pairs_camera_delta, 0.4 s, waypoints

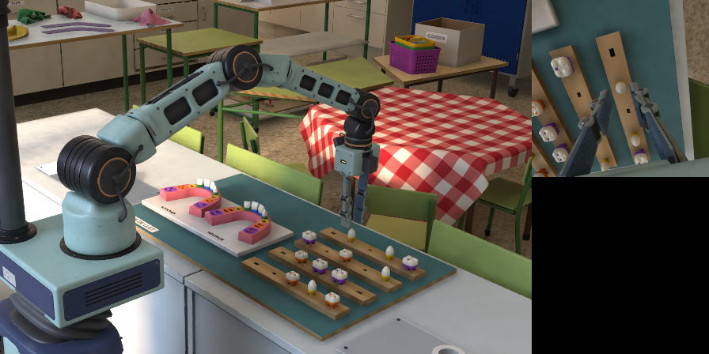R 209 96 1912, -3 93 36, 74 -22 63, 31. Base. Camera 882, 2 -93 -37

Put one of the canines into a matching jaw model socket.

position x=+0 y=+28 z=+11 rotation rx=+0.1 ry=+0.6 rz=-0.1
